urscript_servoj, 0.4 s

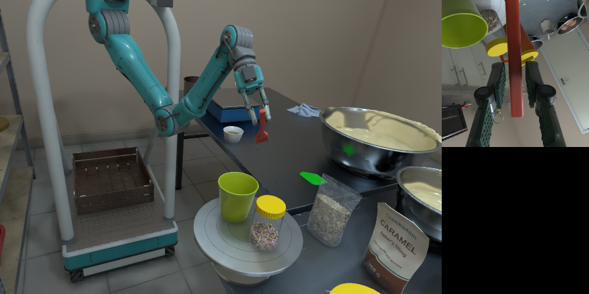R joints -28 47 102 -18 -106 -137, 989 285 335, 71 4 -71, 30 89 35, 22. Camera 1596 -143 608, -79 42 -45, 42 90 10
servoj([-0.4842, 0.8156, 1.7855, -0.3086, -1.8483, -2.3986])
rq_move(197)

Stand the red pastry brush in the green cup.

servoj([-0.3877, 0.8946, 1.6182, -0.3719, -1.7023, -2.6853])
rq_move(255)
